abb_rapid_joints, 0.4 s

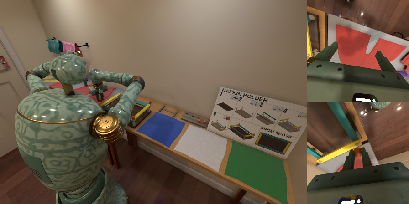R joints 119 -4 -85 98 128 -100 63, 400 133 125, 6 17 -98, -95 32 0, 20. L joints 125 74 -81 118 164 -143 104, 432 356 190, 0 0 -100, 0 100 0, 110. Torso joints 172. Base. Camera -167 -610 687, 73 39 -57, 47 -88 0
T_ROB_R: MoveAbsJ [119.0,-4.3,-85.5,98.3,127.5,-100.0,63.0], vmax, fine, tool0;
T_ROB_R: g_MoveTo 20.3;
T_ROB_L: MoveAbsJ [125.3,73.8,-81.3,117.7,164.2,-143.3,104.1], vmax, fine, tool0;
T_ROB_L: g_MoveTo 110.0;
Set_torso [172.2];
Set_base [0.0,0.0,0.0];

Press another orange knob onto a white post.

T_ROB_R: MoveAbsJ [116.5,-4.2,-87.2,99.2,124.1,-98.4,62.8], vmax, fine, tool0;
T_ROB_R: g_MoveTo 0.0;
